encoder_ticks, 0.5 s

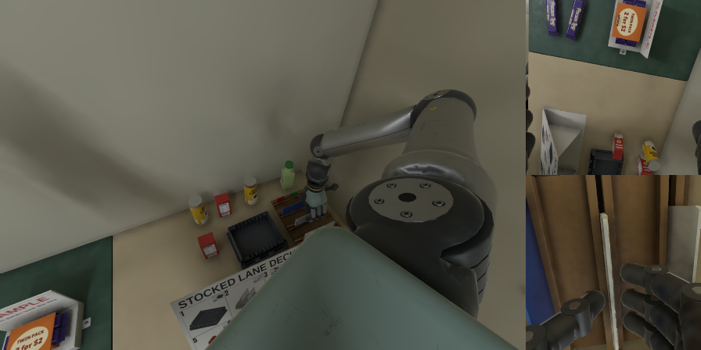R joints 62 85 -102 99 -55 -5 -57, 304 -527 63, -10 3 -99, -93 36 10, 12, tips 0 -16 145, 23 15 146, 0 14 147, -23 14 147. L joints 144 29 -134 94 -76 45 -53, 541 241 517, 0 0 -100, 97 -26 0, 126, tips 0 76 145, 23 -74 147, 0 -74 147, -23 -74 147. Torso joints 923. Base. Head -46 47. Camera 110 -59 798, 47 -48 -74, -72 -70 0
2752,3019,887,3178,1418,1988,1403,12,0,-16,145,23,15,146,0,14,147,-23,14,147,3689,2374,527,3114,1181,2558,1449,126,0,76,145,23,-74,147,0,-74,147,-23,-74,147,923,0,0,2048,1528,2587

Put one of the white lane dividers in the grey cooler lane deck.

2748,3018,885,3177,1424,1987,1402,1,0,-7,145,23,7,146,0,5,147,-23,5,147,3689,2374,527,3114,1181,2558,1449,126,0,76,145,23,-74,147,0,-74,147,-23,-74,147,923,0,0,2048,1528,2587
